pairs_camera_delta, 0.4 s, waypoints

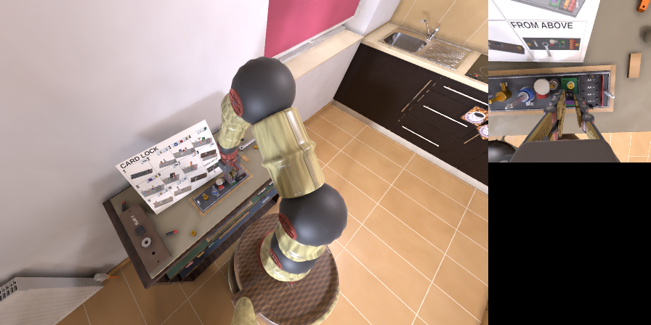R -67 80 947, -1 55 83, 75 -55 37, 19. Base. Camera 901, 0 -54 -84

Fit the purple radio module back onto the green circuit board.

position x=+1 y=-1 z=-2 rotation rx=+0.0 ry=+0.1 rz=-0.1 grip=-8 | base forward=+0 left=+0 turn_left=+0.0
